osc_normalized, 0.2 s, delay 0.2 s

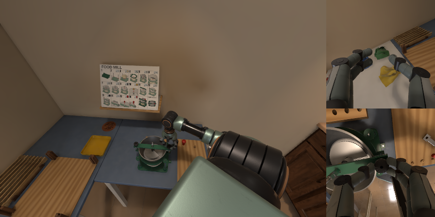R 380 -425 208, -1 0 -100, -89 -47 1, 21, tips 0 -19 145, 12 19 146, -12 19 146. L 508 366 364, 84 43 -34, 29 -87 -39, 32, tips 0 25 145, 12 -24 147, -12 -24 147. Base. Head -48 40. Camera 109 -65 896, 51 -57 -64, -75 -66 0

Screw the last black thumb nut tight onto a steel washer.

[-0.007, 0.001, -0.002, -0.006, 0.000, 0.671, 0.47, 0.000, -0.029, 0.001, 0.000, 0.030, 0.001, 0.000, 0.029, 0.001, 0.000, 0.000, 0.000, 0.000, 0.000, 0.000, 0.48, 0.000, 0.000, 0.000, 0.000, 0.000, 0.000, 0.000, 0.000, 0.000, 0.000, 0.000, 0.000, 0.000, 0.000]
